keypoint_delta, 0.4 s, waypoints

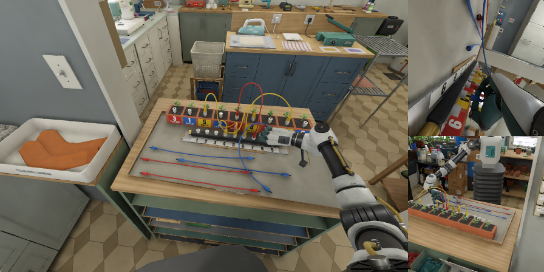R 277 563 566, -26 36 90, -96 -5 -26, 1, tips 18 34 106, 19 57 107, 6 45 62, -10 44 55, -22 42 51. Base. Head -12 45. Camera 644, 0 72 69, 100 0 0

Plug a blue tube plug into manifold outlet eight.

R500504499495501498504502500t502515492i503486491m500500500r500500500l501499501 B500500500
